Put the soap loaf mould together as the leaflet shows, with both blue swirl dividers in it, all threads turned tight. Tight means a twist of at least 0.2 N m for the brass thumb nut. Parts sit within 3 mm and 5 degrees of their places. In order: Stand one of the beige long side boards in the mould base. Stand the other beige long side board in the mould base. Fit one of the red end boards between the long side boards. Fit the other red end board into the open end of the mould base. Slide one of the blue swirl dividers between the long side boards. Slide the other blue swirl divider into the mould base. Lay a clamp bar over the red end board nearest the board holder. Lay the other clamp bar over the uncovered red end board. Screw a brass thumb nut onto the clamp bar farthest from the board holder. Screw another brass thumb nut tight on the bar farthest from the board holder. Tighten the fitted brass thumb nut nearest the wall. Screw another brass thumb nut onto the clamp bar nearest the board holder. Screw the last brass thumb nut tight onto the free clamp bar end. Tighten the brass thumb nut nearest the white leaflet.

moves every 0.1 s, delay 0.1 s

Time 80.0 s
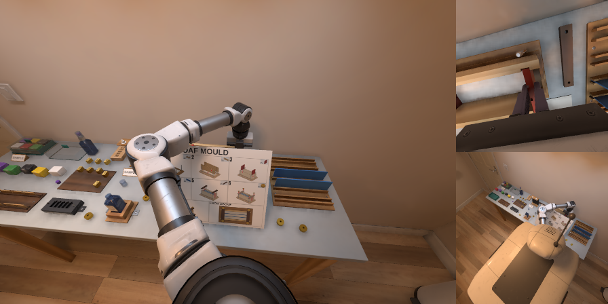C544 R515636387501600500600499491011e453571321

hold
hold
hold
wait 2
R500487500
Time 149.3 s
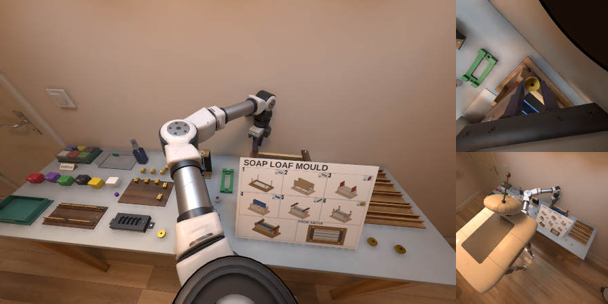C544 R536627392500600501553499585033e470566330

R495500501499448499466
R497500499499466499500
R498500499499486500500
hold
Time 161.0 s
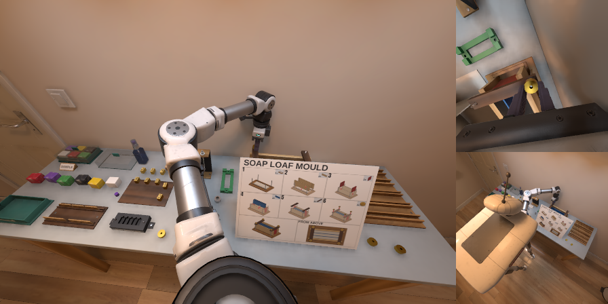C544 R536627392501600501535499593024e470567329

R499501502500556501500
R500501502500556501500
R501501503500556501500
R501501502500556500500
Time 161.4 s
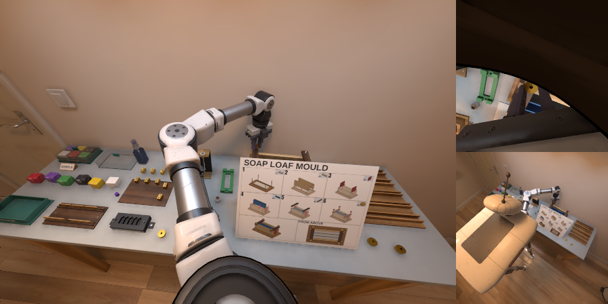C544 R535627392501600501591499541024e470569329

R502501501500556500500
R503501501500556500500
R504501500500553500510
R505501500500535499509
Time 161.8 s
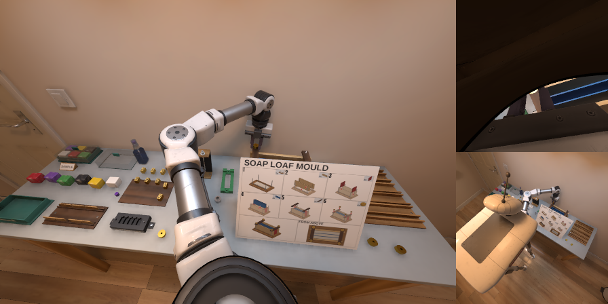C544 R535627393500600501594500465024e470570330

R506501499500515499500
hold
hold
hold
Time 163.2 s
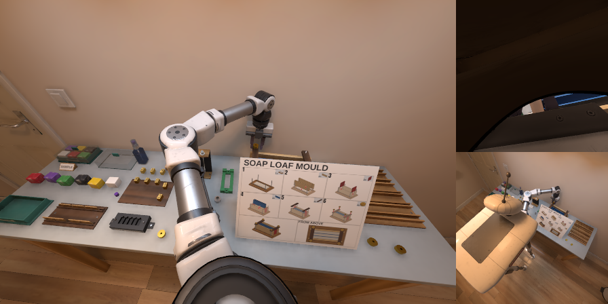C544 R536627393501600501600499492033e470570329

R500500500500445500500
R500500500500446500500
R500500500500446500500
R500500500500446500500
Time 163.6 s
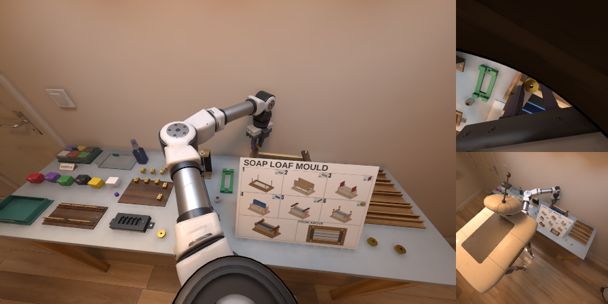C544 R536627393500600501582499557033e470568329

R500500501500445499500
R498500502500445499500
R495500501499448500466
R497500499499466500500
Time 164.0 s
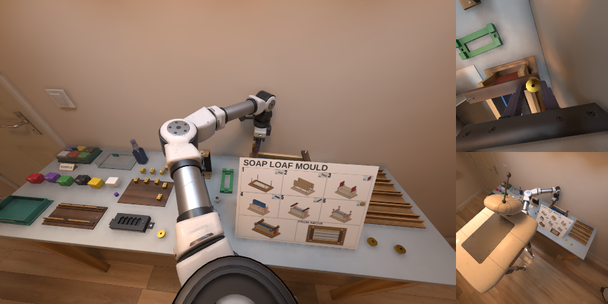C544 R536627393501600502518498598034e470566329

hold
hold
hold
hold
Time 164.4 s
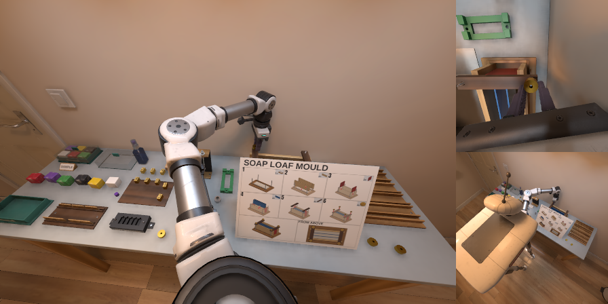C544 R536627393500600502489498599025e470565329

R499500500499503500500
R499500500499521500500
R499500500499541500500
R499501501500553500500
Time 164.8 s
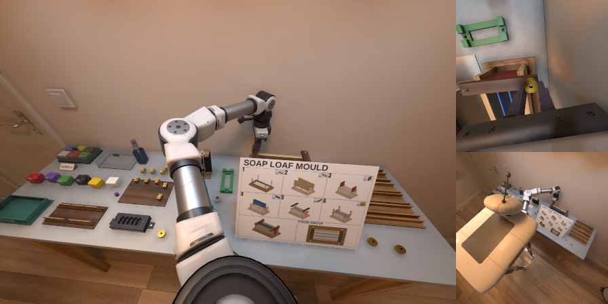C544 R536627392501600501508499600024e470566329

R499501502500555500500
R499501503500555500500
R500501503500556500500
R500501502500556500500
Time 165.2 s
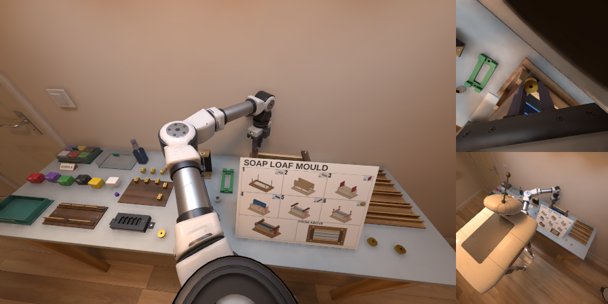C544 R536627392501600500575499566024e470568329

R501501502500556500500
R502501502501555500500
R503501501500556499500
R504501500500556499500
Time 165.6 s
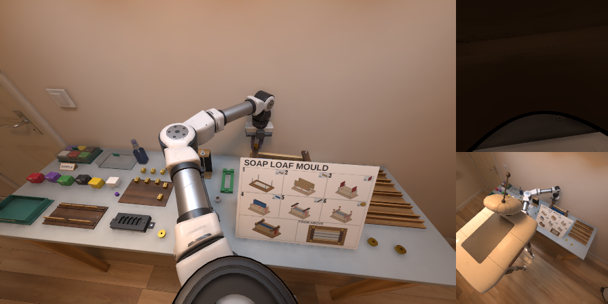C544 R535627393500600501600500494024e470569330

R505501500500553499510
R506501500500535499509
hold
R507501498
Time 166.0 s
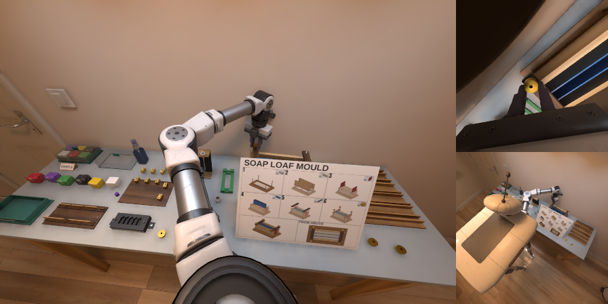C544 R535627393501600501580500439030e469571329

R503500499500497500500
R504500499500479499500
R503500499500459499500
R503500498500449499500
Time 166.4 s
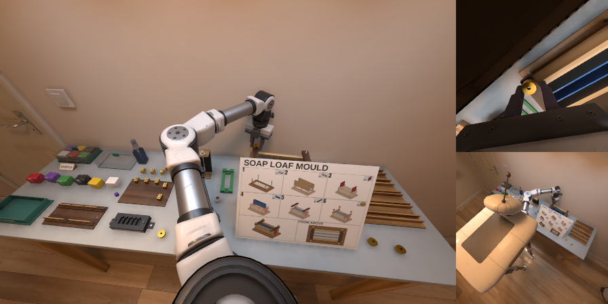C544 R535627393501600501590500456034e470570330

R502500499500446500500
R501500499500445500500
R500500500500445500500
R499500500500446499500
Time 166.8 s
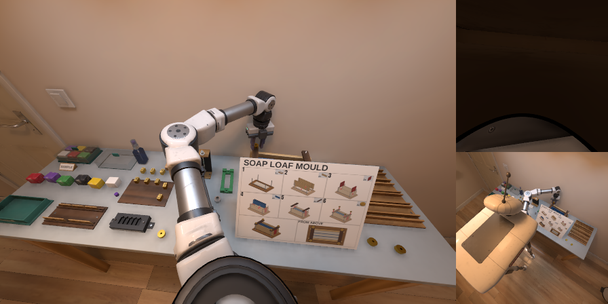C544 R536627393500600501595499532033e470569330

R500500500500446499500
R500500500500445500500
R500500500500445500500
R496500502500445500500e499499500
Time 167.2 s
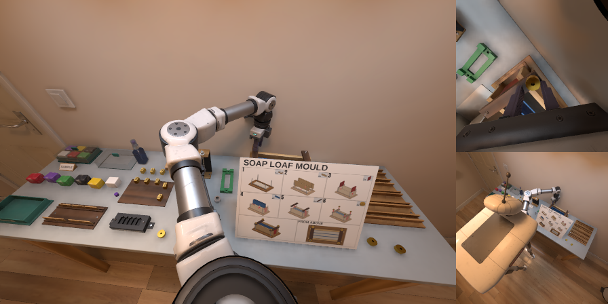C544 R537627392501600501546498589034e470567330

R495500501499448500466
R497500499499466500500
hold
hold
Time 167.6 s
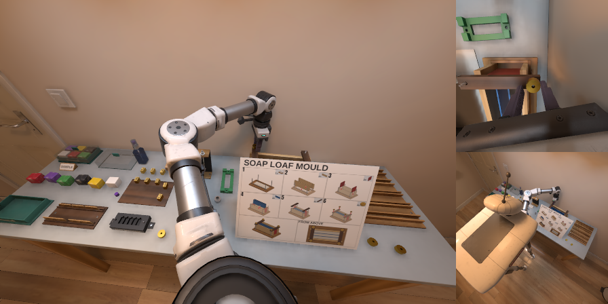C544 R536627393500600502489498599034e470566329

hold
hold
R500500500499503499500
R500500500499521500500
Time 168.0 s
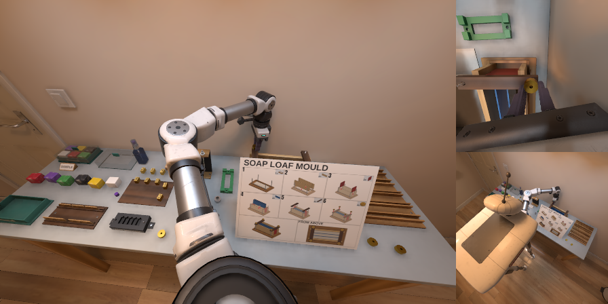C544 R536627393500600502489498599024e470566329

R500500500499541500500
R500501501499553500500
R500501502500555500500
R500501502500555500500
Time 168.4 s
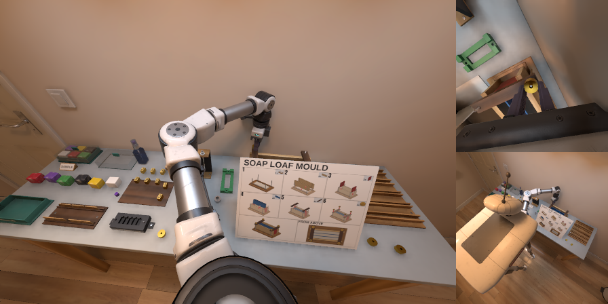C544 R536627392501600501536499593024e470568329

R501501502500556501500
R501501502500556500500
R502501501500556500500
R502501501500556500500
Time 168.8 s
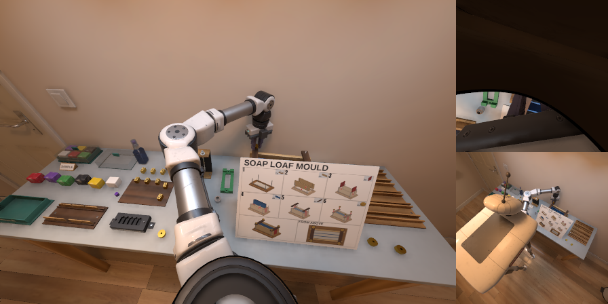C544 R535627393501600501595499532024e470569330

R503501501500556500500
R504501500500556500500
R505501500500552500510
R506501499500534499509
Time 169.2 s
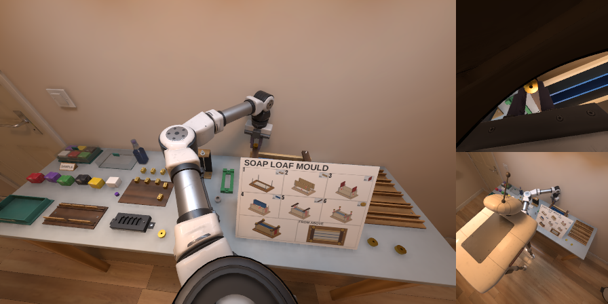C544 R534627393500600501590500456024e470571329

R507501498500515499500
hold
hold
hold
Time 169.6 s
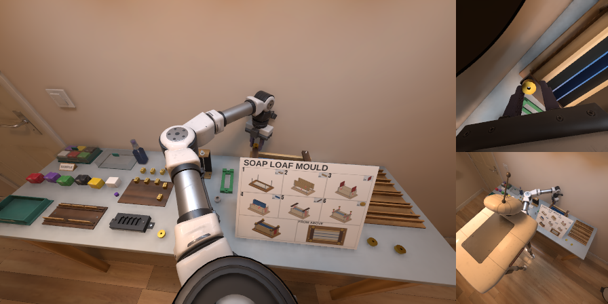C544 R535627393500600501579500439034e469571330

hold
hold
R504500499500479499500
R504501499500457499500
R503501498500446500500
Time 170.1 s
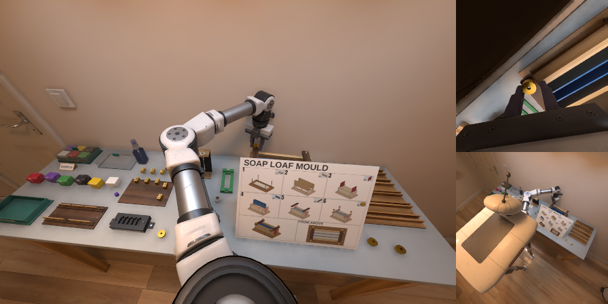C544 R535627393501600501589500455034e470571330

R502500498499445500500
R501500499500445499500
R500500500500446499500
R500500500500446500500
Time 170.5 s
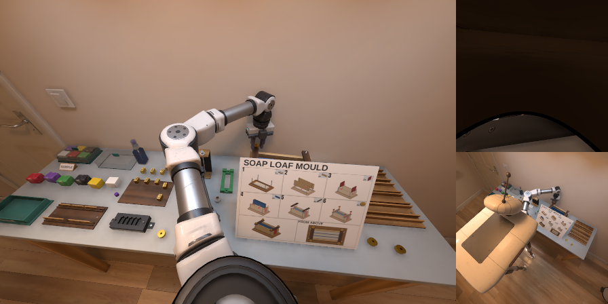C544 R536628393501600501597499522033e470570330

R501500501500446500500
R501500500500445500500
R500500500500445500500
R496500502500445500500
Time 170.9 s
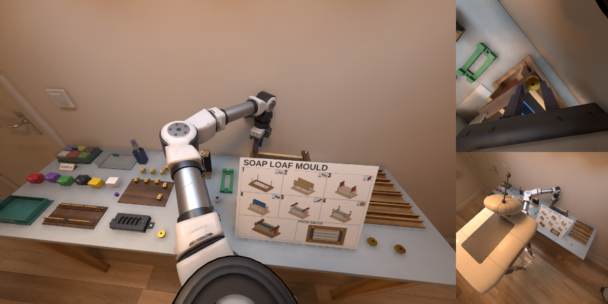C544 R537628392501600501545498589034e470568330

R495500501499448500466
R496500499499466500500
R498500499
hold
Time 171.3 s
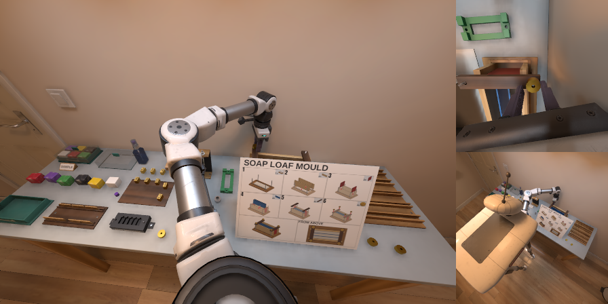C544 R536628393500600502491498600034e471566329

hold
hold
R499500500499503499500
R499500500499521499500
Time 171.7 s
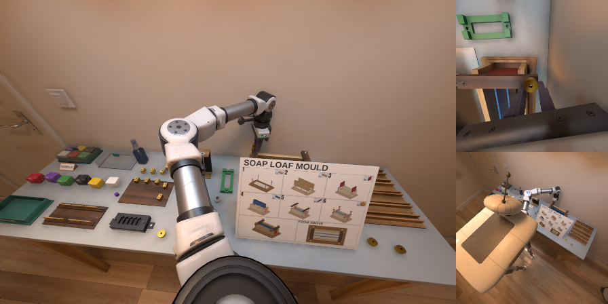C544 R536628393500600502489498599024e470566329

R499501500499542500500
R499501501500553501500
R499501503500555500500
R500501503500555500500
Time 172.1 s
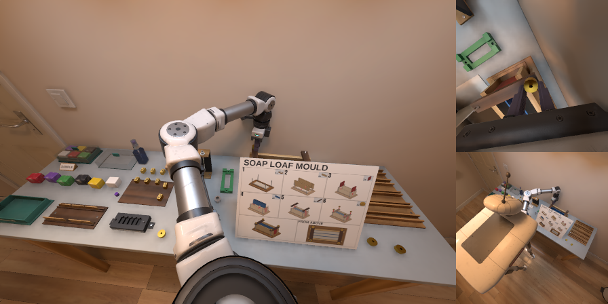C544 R536628392501600501536499593024e470567330

R500501502501556500500
R501501502501556500500
R502501502501556500500
R503501502500556500500
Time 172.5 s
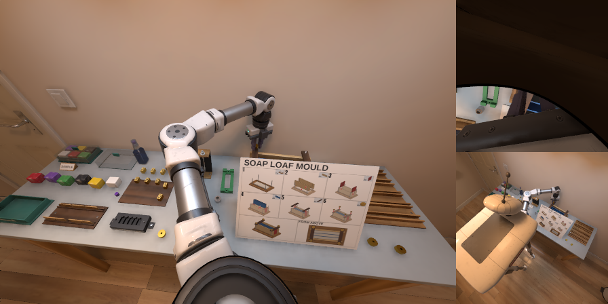C544 R535628393501600501595499532024e470569330

R503501501500556499500
R504501500500556499500
R505501499500553499510
R507501498500535499509
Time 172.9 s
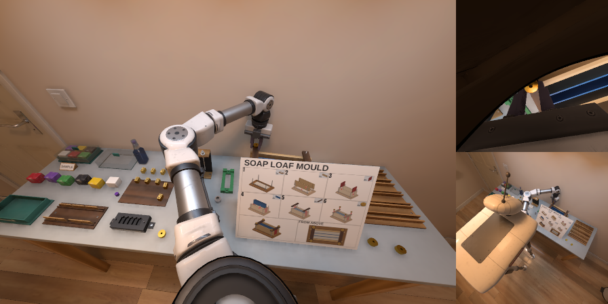C544 R535628393501600501590500457024e470571329

R506501498500515500500
R504500499500504500500
R503500499499498499500
R504500499500479499500
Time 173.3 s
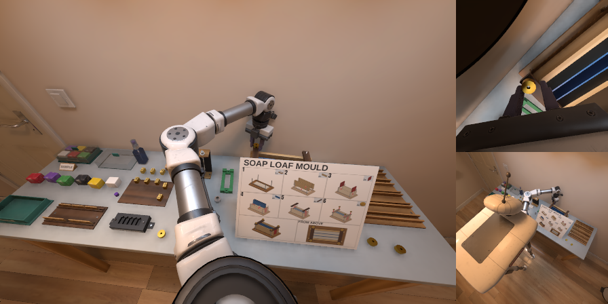C544 R535628393500600501579500439034e470571330

R503500499500459500500
R502500499500448500500
R501500499500446499500
R500500499500446499500
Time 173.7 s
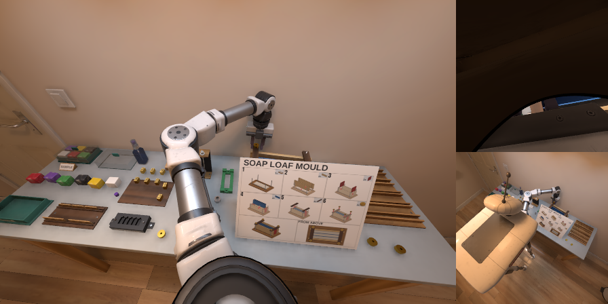C544 R536628393501600501599500483033e470570330

R500500500500446500500
R501500500500445500500
R501500500500449500467
R499500500500467500500
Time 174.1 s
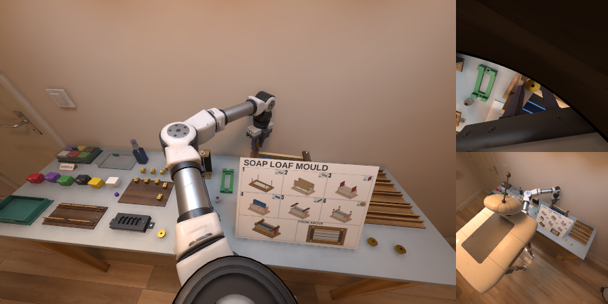C544 R536628393501600501576498565034e470569330

hold
hold
hold
hold
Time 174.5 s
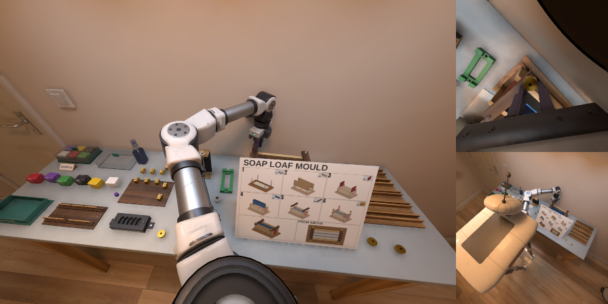C544 R537628392502600501562498579023e470568330

R495500502500503501500
R495500502500521501500
R495500502501541501500
R496500503501551500500
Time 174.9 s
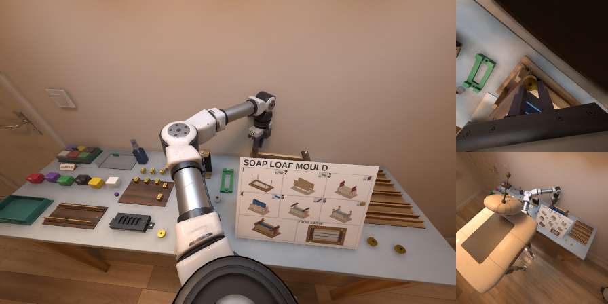C544 R537628392502600500576499565023e470568330

R497500504501554500500
R498501504501555500500
R498501502501551500500
R499500502501532500500
